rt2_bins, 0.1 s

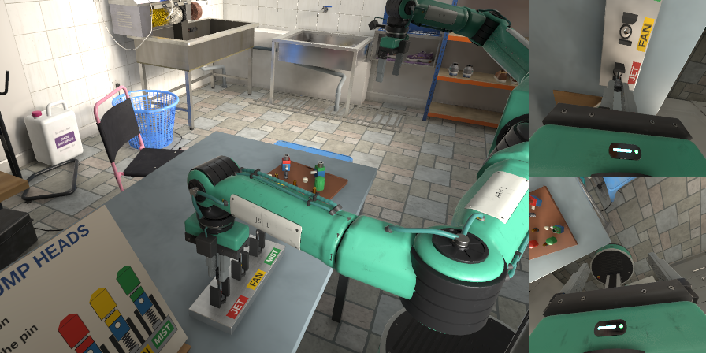R 549 -171 317, 0 0 -100, 0 -100 0, 110. L 448 685 106, 1 0 -100, -96 -28 -1, 14. Camera 30 1045 642, 56 -66 -50, -75 -66 3

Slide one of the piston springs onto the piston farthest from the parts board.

0 128 128 128 128 128 128 0 128 128 125 128 128 128 232
